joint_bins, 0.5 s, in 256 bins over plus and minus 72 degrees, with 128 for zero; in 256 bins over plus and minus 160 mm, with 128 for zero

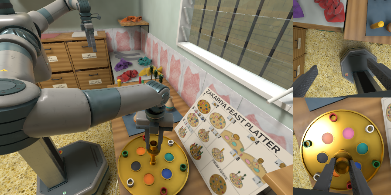R joints 27 92 -43 104 -93 74 140, 421 -629 126, 0 0 -100, 80 -60 0, 35. L joints 113 47 -96 135 -72 87 -93, 415 195 326, 0 0 -100, 0 -100 0, 128. Torso joints 812. Base. Camera 204 -938 633, 42 70 -57, 86 -51 0

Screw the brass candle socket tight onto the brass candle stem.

128 128 128 128 128 128 130 59 128 128 128 128 128 128 128 255 128 128 128 128
